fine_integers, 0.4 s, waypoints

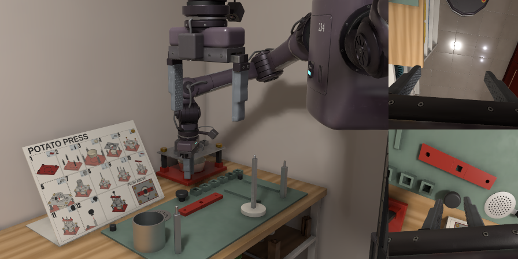R 434 -393 115, 0 0 -100, 23 97 0, 35. L 377 278 483, 0 0 -100, -78 62 0, 110. Base. Camera 377 899 615, 3 -97 -26, -100 -3 -1
43431,-39326,11509,-3627,-31170,68,3509,37735,27774,48277,-13641,28281,5,11000,0,0,0

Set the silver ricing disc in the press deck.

49814,-32207,9911,3850,-31200,2,3509,37743,27805,48240,-13643,28284,15,11000,1,0,-3
